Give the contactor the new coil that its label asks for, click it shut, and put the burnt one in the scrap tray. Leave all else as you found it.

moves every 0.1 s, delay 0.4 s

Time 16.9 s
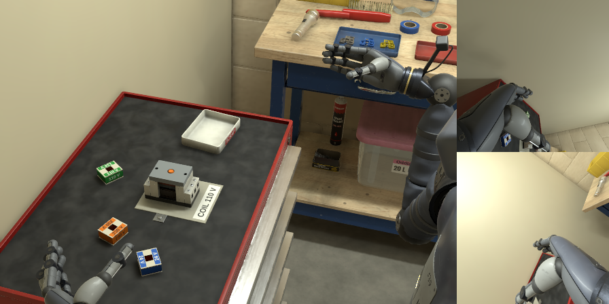C538 R560671547404487475474502597096t515488623i521606624m504606625r487607622l472604602e608754510 L451666407519484597595479478096t515512623i521394624m504394625r487393622l472396602e514719313

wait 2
Ri501500500r500489501l500498501
Ri502500500m501500500r500458494l502476507
Rm502500500r502437467l506446496
Rm502500500r503452448l507440467
Ri501500500l505464455
Rr501497481l501491466
Rl500501485
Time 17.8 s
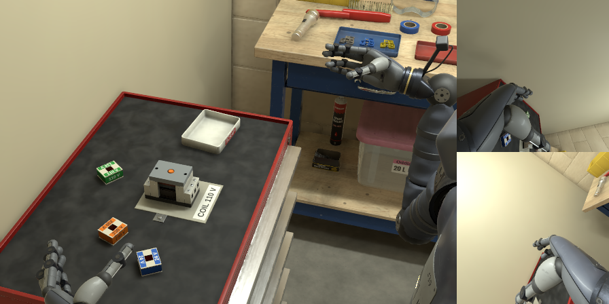C538 R560671547404487475474502597096t515488623i523605624m505606625r487574619l473587608e608754510 L451666407519484597595479478096t515512623i521394624m504394625r487393622l472396602e514719313

Rr500500498l500501496
Rr500501496l500501498
R497499499501499500500
R493499498503497499500r500500498
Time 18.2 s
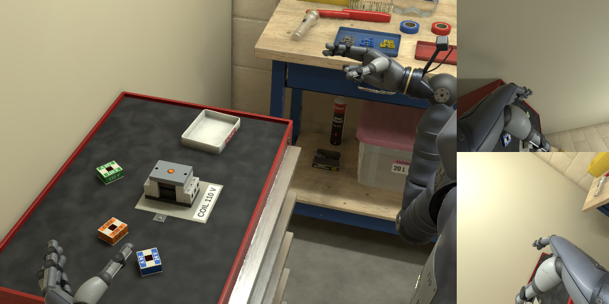C538 R560671547404487475474502597096t515488623i524605624m506606625r490539570l479538563e608754510 L451666407519484597595479478096t515512623i521394624m504394625r487393622l472396602e514719313

R488498496505495498500e493497504
R484497495506494498500e489496505
R479497493508493498500e489496506
R475496490511491498500e488495508
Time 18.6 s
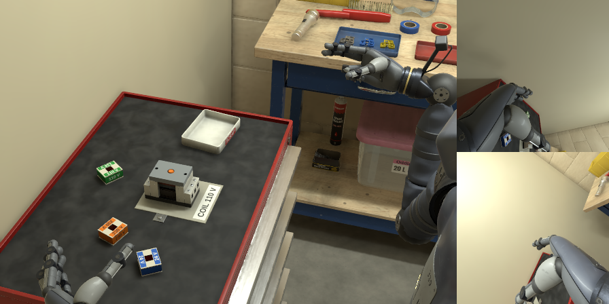C538 R559670547404487473473501596096t515488623i524605624m506606625r490540566l478539560e607754510 L451666407519484597595479478096t515512623i521394624m504394625r487393622l472396602e514719313

R471495488513489497500e485493509
R468494485515488497500e483491510
R465494482517487497500e482490510
R463494479519486498500e481488511
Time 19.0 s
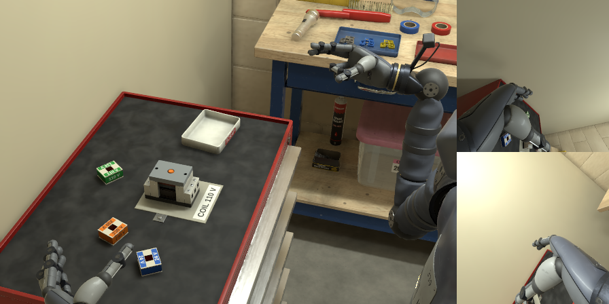C538 R550669543408495461461489592096t515488623i524605624m506606625r490540566l478539560e602752513 L451666407519484597595479478096t515512623i521394624m504394625r487393622l472396602e514719313

R462493476521485498500e480486512
R461494473522485499500e479485512
R460495470524485499500e479483512
R460496468526484500500e479481512
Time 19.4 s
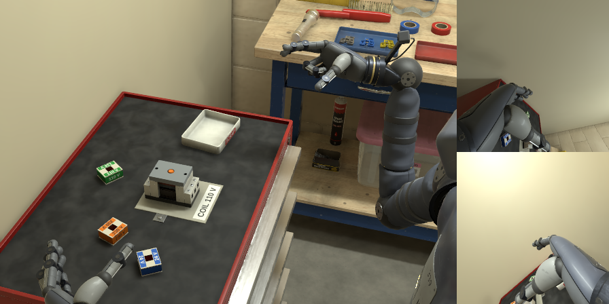C538 R537668536416508446446472579096t515488623i524605624m506606625r490540566l478539560e596749517 L451666407519484597595479478096t515512623i521394624m504394625r487393622l472396602e514719313

R461498467527484501500
R463501465527484501500
R464503465528484502500
R465505466529484503500e482475511
